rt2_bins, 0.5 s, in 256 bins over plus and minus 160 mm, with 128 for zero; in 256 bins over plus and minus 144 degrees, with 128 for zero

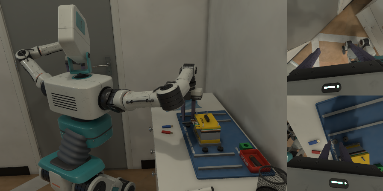R 287 -492 57, 0 0 -100, 16 -99 0, 35. L 334 338 157, 0 0 -100, 0 -100 0, 128. Base. Camera -716 -867 610, 79 50 -37, 52 -85 -6

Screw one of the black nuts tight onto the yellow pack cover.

0 128 128 107 128 128 126 186 128 128 128 128 128 128 0 128 128 128
